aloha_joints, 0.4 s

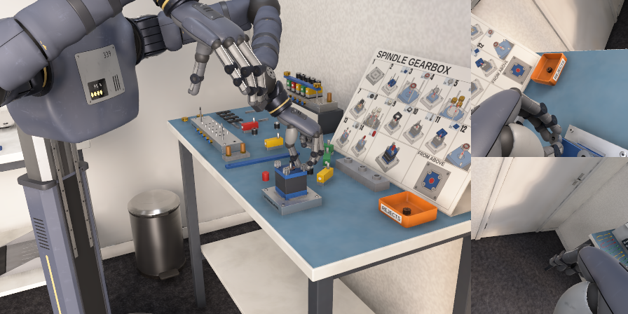R joints 100 43 -67 103 -108 97 -126, 560 -183 384, 0 0 -100, 100 0 0, 96, tips 15 -12 123, 21 106 124, 4 106 125, -13 107 122, -28 104 102. L joints 103 45 -121 117 48 -68 100, 532 198 107, -1 0 -100, -97 -25 1, 7, tips 16 -34 124, 24 -57 126, 6 -56 125, -10 -40 64, -21 -40 57. Torso joints 745. Base. Camera 939 -806 575, -47 80 -38, 87 49 -5
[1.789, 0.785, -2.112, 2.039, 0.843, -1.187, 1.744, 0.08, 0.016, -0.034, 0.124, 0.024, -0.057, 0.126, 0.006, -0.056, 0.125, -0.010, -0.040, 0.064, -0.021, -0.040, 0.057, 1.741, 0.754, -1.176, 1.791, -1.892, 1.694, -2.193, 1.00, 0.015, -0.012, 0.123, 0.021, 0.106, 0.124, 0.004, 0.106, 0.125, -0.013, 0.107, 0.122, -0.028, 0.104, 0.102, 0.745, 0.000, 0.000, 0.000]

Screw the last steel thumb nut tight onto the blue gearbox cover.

[1.919, 0.911, -2.284, 1.979, 1.044, -0.595, 0.915, 0.00, 0.016, -0.042, 0.121, 0.022, -0.048, 0.123, 0.006, -0.052, 0.123, -0.010, -0.040, 0.059, -0.020, -0.039, 0.055, 1.741, 0.757, -1.176, 1.793, -1.891, 1.695, -2.193, 1.00, 0.015, -0.012, 0.123, 0.021, 0.106, 0.124, 0.004, 0.106, 0.125, -0.013, 0.107, 0.122, -0.028, 0.104, 0.102, 0.745, 0.000, 0.000, 0.000]
